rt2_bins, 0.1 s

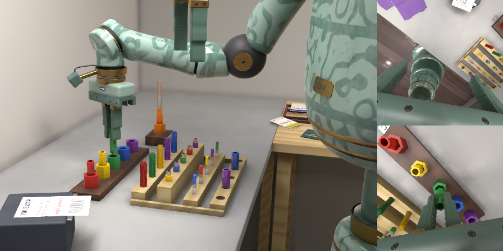R 438 -419 897, 0 0 -100, 56 -83 0, 14. L 346 -42 1139, 0 0 -100, 0 -100 0, 110. Base. Camera 506 709 1238, -20 -94 -28, -98 21 2

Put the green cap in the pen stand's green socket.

0 128 128 126 128 128 128 233 128 128 128 128 128 128 0 128 128 128
